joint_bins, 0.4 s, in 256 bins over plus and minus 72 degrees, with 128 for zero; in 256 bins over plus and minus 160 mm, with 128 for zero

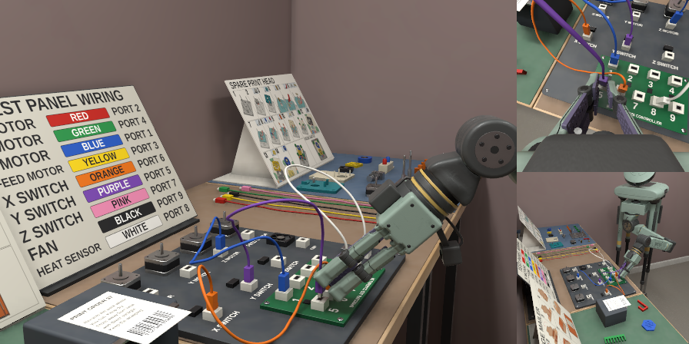R joints -77 78 70 107 -81 -68 -3, 811 159 910, 64 -27 -71, -39 -92 0, 13. Torso joints 599. Base. Camera 1065 800 1199, -23 -95 -22, -97 23 0

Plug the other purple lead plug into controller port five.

128 126 129 128 130 129 128 14 128 128 128 128
